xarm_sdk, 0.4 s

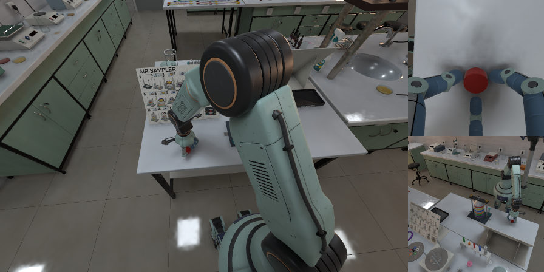R 415 204 28, 0 1 -100, 95 -32 0, 42, tips 0 -29 146, 25 14 147, -26 15 146. Base. Head -12 56. Camera 43 195 679, 55 -12 -83, -21 -98 0
arm.set_servo_cartesian([415.3, 204.3, 28.0, 179.9, -0.4, 71.3])
arm.set_gripper_position(253)
arm.move_thumb(0.0, -28.9, 146.4)
arm.move_index(25.1, 14.4, 146.5)
arm.move_middle(-25.7, 14.7, 146.2)
base.move(0.0, 0.0, 0.0)
head.move(-12.0, 56.0)

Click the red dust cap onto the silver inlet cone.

arm.set_servo_cartesian([415.3, 204.3, 17.9, 179.8, -0.5, 71.3])
arm.set_gripper_position(185)
arm.move_thumb(0.0, -23.0, 146.3)
arm.move_index(20.0, 11.7, 146.5)
arm.move_middle(-20.7, 12.2, 146.2)
base.move(0.1, -0.1, 0.0)
